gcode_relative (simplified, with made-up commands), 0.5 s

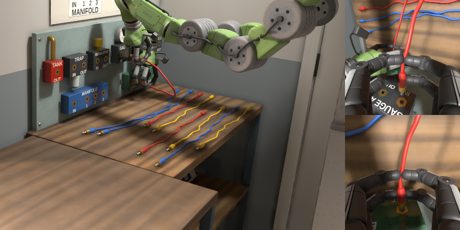R 688 -131 52, -1 10 -99, 0 99 10, 0, tips 18 -9 130, 18 6 130, -18 9 128, -18 -14 129. L 661 -39 180, 0 -45 -89, 1 89 -45, 0, tips 18 9 130, 18 -5 130, -18 -11 129, -18 12 128. Base. Camera -218 1524 589, 40 -86 -32, -89 -45 9

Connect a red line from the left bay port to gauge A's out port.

T1 G91 G1 X16.0 Y0.2 Z3.7
T2 G91 G1 X-0.9 Y0.1 Z0.5 A0.0 B0.0 C0.0 S0.2
M100 (base) -0.4 0.0 0.0
